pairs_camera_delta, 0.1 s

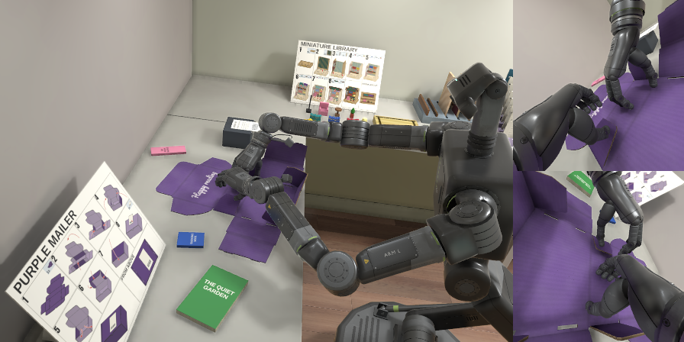R -27 44 1480, -9 83 56, -63 38 -67, 58, tips 15 10 124, 21 84 125, 4 83 125, -12 84 121, -28 86 110. L -79 62 1388, -36 50 79, 49 82 -30, 42, tips 16 -19 124, 21 -76 125, 4 -76 125, -12 -76 122, -27 -78 109. Base. Camera 1658, 9 -83 -56

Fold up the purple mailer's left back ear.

R: position x=+1 y=+8 z=+6 rotation rx=+0.1 ry=+0.2 rz=-0.3 grip=-1 thumb thumb_x=+0 thumb_y=+1 thumb_z=+0 index index_x=+0 index_y=+0 index_z=+0 middle middle_x=+0 middle_y=+0 middle_z=+0 ring ring_x=+0 ring_y=+0 ring_z=+0 little little_x=+1 little_y=-1 little_z=+0 | L: position x=-3 y=-22 z=-37 grip=+1 thumb thumb_x=+0 thumb_y=+0 thumb_z=+0 index index_x=+0 index_y=+0 index_z=+0 ring ring_x=+0 ring_y=-1 ring_z=+0 little little_x=+0 little_y=+0 little_z=+0 | base forward=+0 left=+0 turn_left=+0.0
